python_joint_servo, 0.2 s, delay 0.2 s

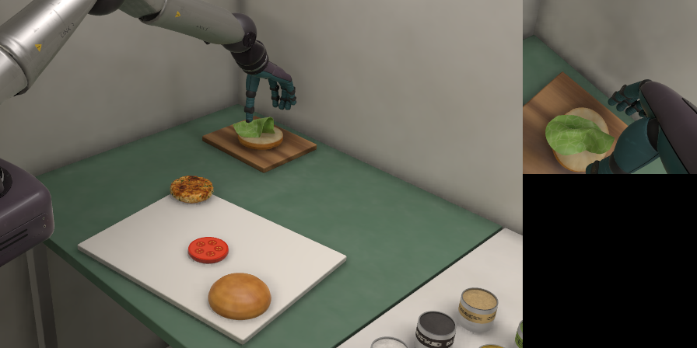R joints -8 74 -24 45 32 27 -10, 823 -4 955, 1 0 -100, 100 -9 1, 85, tips 14 -3 124, 21 97 126, 3 96 125, -13 97 122, -28 97 106. Torso joints 801. Base. Camera -470 -823 1653, 74 47 -49, 55 -83 4
arm.servo_j([-0.142, 1.291, -0.415, 0.787, 0.558, 0.479, -0.171])
arm.gripper.move(0.085)
arm.move_thumb(0.014, -0.003, 0.124)
arm.move_index(0.021, 0.097, 0.126)
arm.move_middle(0.003, 0.096, 0.125)
arm.move_ring(-0.013, 0.097, 0.122)
arm.move_little(-0.028, 0.097, 0.106)
torso.move(0.801)
base.move(0.000, 0.000, 0.000)

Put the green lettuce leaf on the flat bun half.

arm.servo_j([-0.144, 1.277, -0.420, 0.788, 0.554, 0.493, -0.166])
arm.gripper.move(0.084)
arm.move_thumb(0.015, -0.003, 0.124)
arm.move_middle(0.004, 0.097, 0.125)
arm.move_little(-0.027, 0.097, 0.106)
